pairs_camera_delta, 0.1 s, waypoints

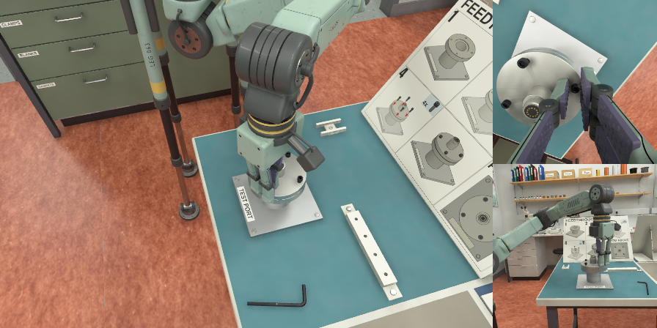R 36 34 598, 2 62 78, -70 57 -43, 13. Base. Camera 591, -2 -63 -78

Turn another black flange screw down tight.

position x=-10 y=-14 z=+10 rotation rx=-0.3 ry=+0.2 rz=+0.2 grip=+1 | base forward=+0 left=+0 turn_left=+0.0
